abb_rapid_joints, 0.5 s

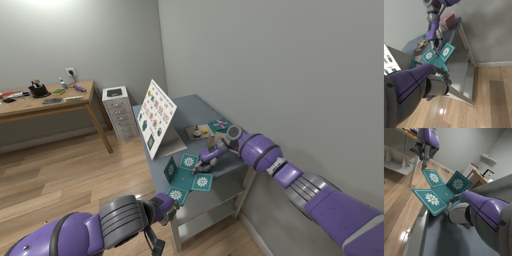R joints 60 36 -28 68 85 -78 -72, 525 -225 2, -3 10 -99, 25 96 9, 0, tips 32 78 95, 28 110 121, 5 40 64, -10 37 59. L joints 69 34 -75 124 32 -75 39, 366 -6 35, -8 8 -99, -71 69 11, 0, tips 32 -78 94, 29 -107 123, 5 -40 64, -9 -37 59. Torso joints 428. Base. Camera 169 -29 544, 76 -27 -60, -34 -94 0
T_ROB_R: MoveAbsJ [60.0,36.1,-27.6,67.6,84.9,-77.6,-72.2], vmax, fine, tool0;
T_ROB_R: g_MoveTo 0.0;
T_ROB_R: Set_thumb [32.3,77.8,94.8];
T_ROB_R: Set_index [28.4,109.9,121.2];
T_ROB_R: Set_middle [5.4,40.3,64.3];
T_ROB_R: Set_ring [-9.6,37.3,58.5];
T_ROB_L: MoveAbsJ [68.7,33.7,-75.2,124.4,31.5,-75.2,38.8], vmax, fine, tool0;
T_ROB_L: g_MoveTo 0.0;
T_ROB_L: Set_thumb [32.4,-78.1,94.4];
T_ROB_L: Set_index [28.7,-106.9,122.8];
T_ROB_L: Set_middle [5.5,-40.1,63.9];
T_ROB_L: Set_ring [-9.5,-37.4,59.1];
Set_torso [427.6];
Set_base [0.0,0.0,0.0];

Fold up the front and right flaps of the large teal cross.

T_ROB_R: MoveAbsJ [60.1,36.0,-28.3,67.7,83.8,-77.3,-71.6], vmax, fine, tool0;
T_ROB_R: Set_thumb [32.2,77.7,94.7];
T_ROB_R: Set_index [27.8,104.8,123.1];
T_ROB_R: Set_middle [5.4,40.3,64.2];
T_ROB_R: Set_ring [-9.5,37.6,58.9];
T_ROB_L: MoveAbsJ [74.8,24.8,-72.3,113.2,37.5,-76.5,34.9], vmax, fine, tool0;
T_ROB_L: Set_thumb [32.3,-78.3,94.3];
T_ROB_L: Set_index [28.7,-111.0,120.4];
T_ROB_L: Set_middle [5.4,-39.8,63.6];
T_ROB_L: Set_ring [-9.4,-37.1,59.0];
Set_base [-0.1,-0.1,0.0];
